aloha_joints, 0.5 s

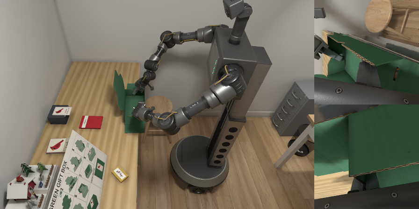R joints 72 19 -115 78 -31 -36 131, 643 -137 836, 57 9 -82, -15 99 0, 2. L joints 52 23 -76 67 -44 13 122, 553 32 853, 3 -79 -62, -3 62 -79, 0. Torso joints 846. Base. Camera 399 1097 1976, 3 -70 -71, -99 -10 5
[0.907, 0.398, -1.321, 1.167, -0.764, 0.233, 2.133, 0.00, 1.257, 0.326, -2.000, 1.362, -0.536, -0.633, 2.280, 0.02, 0.846, 0.000, 0.000, 0.000]

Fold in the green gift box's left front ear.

[0.876, 0.549, -1.237, 1.235, -0.679, 0.167, 2.265, 0.00, 1.257, 0.325, -1.996, 1.361, -0.544, -0.640, 2.290, 0.00, 0.846, 0.000, 0.000, 0.000]
